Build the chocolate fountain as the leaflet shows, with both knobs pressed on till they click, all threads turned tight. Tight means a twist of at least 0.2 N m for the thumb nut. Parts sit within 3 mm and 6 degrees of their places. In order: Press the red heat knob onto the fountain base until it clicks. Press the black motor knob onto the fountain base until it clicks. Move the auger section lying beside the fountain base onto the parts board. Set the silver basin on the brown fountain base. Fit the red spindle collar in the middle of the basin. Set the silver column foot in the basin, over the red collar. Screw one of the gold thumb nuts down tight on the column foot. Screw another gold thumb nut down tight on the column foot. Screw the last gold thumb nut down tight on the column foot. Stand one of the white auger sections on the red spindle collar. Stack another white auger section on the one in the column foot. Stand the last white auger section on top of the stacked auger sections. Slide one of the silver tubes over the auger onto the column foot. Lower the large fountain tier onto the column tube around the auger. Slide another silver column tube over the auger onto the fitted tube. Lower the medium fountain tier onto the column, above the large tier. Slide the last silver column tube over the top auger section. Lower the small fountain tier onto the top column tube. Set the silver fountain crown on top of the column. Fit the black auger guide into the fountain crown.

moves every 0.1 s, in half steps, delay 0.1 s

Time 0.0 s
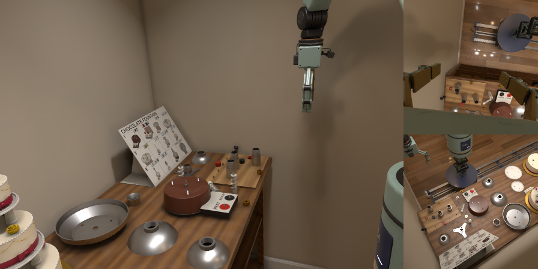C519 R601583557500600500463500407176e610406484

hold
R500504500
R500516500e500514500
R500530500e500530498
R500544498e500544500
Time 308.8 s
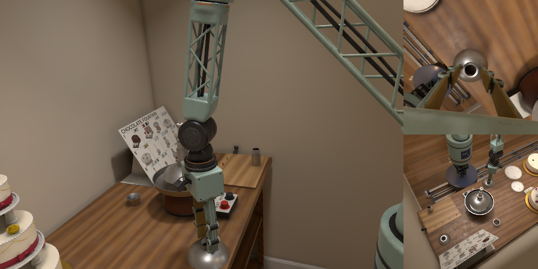C519 R491649446500600500460500592060e521451434

hold
hold
hold
hold
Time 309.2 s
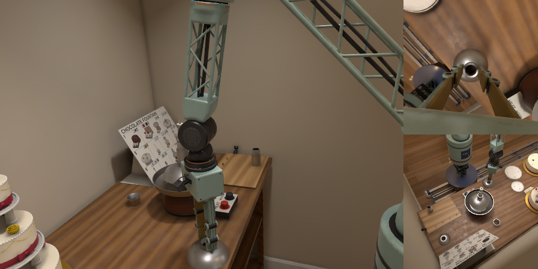C519 R491649446500600500460500592049e521451434

R500482500
R500460500
R500430500
R498412500
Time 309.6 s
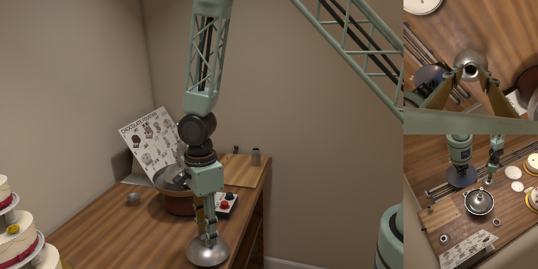C519 R491644446500600500460500592049e524448433

R499396504
R497388513
R493388524
R490390533
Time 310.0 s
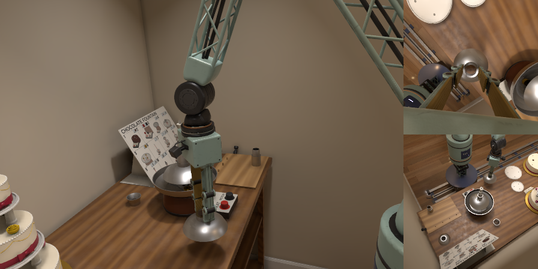C519 R490619448500600500460500592049e546432426

R487394544
R488396549
R485400556
R484404560
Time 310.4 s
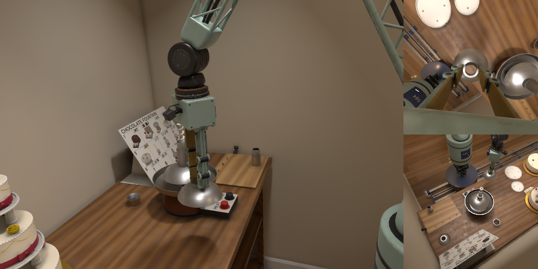C519 R488599456500600500460500592049e557426424

R483406567
R482410571
R479412576
R479416578
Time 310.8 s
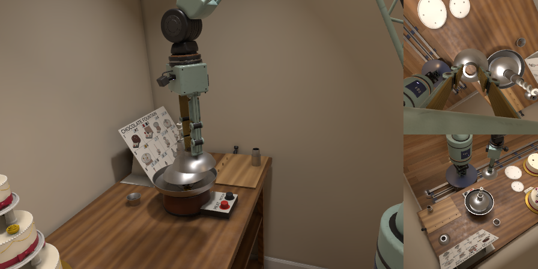C519 R484577472500600499460501592049e567423426

R480420582
R479422584
R475428589
R476432591
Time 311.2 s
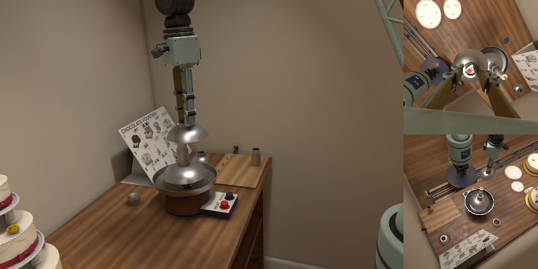C519 R480561489500600499460501592049e567424431

R475438597
R475446599
R475466595
R479486584504500499500
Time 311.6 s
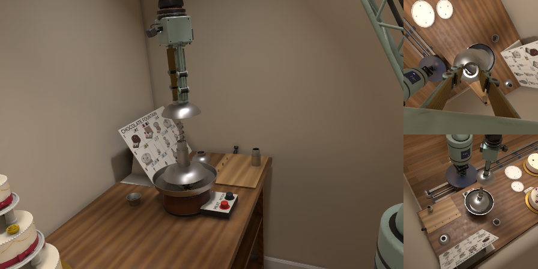C519 R476550506501600499460501592049e565426438

R483512565
R489532545
R493540524
R496538509
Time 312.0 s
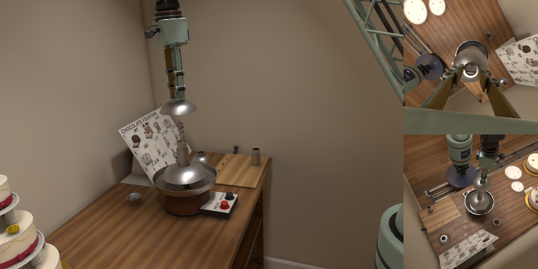C519 R473553518501600500460501592049e559432446

R498528502
R500520502
R500512500
R500506500
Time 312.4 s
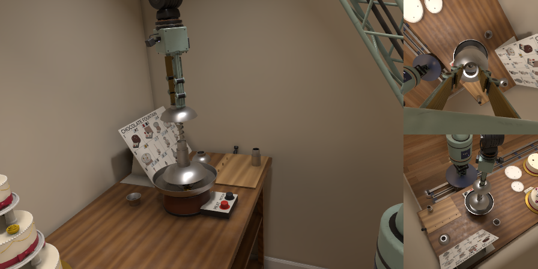C519 R472559519501600501460500592049e557433448

R500502500
hold
hold
hold
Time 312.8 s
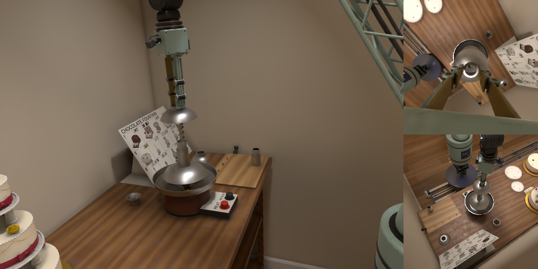C519 R472559519501600501460500592049e557433448

R500512500
R500526500
R500546500
R500556500
R500568500
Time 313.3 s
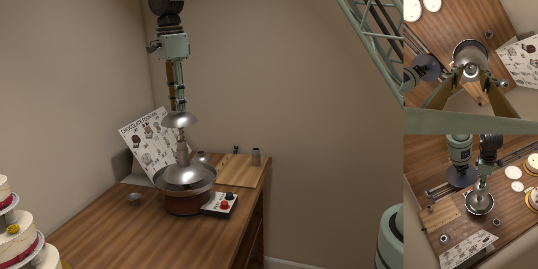C519 R472564519501600500460500592049e556434449

R500570500
R500572500500500502500
R500572500
R502564500
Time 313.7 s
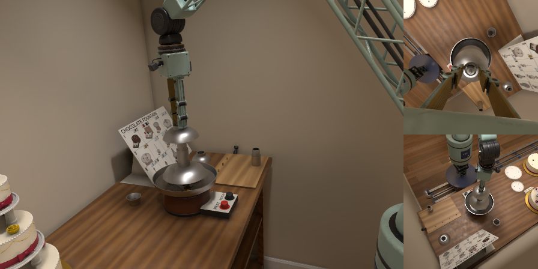C519 R472581519501600500460500592049e550439454

R500554500
R500540500
R500530500
R502518500
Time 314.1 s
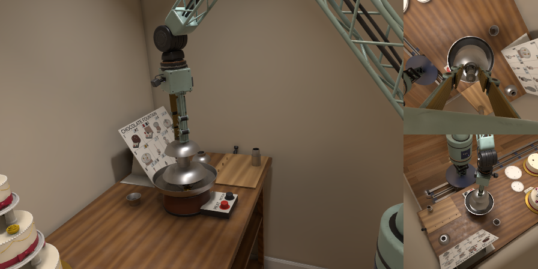C519 R472592519501600500460500592049e547442456

R500516500
R500514500
R500514500
hold
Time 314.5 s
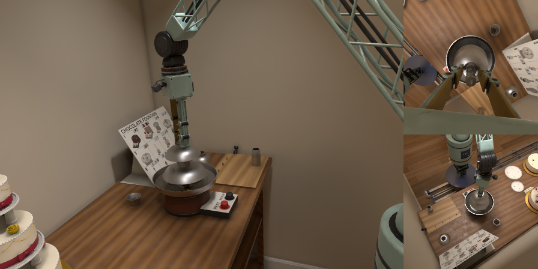C519 R472596519500600500460500592049e546443457

hold
hold
hold
R500500500500500500511
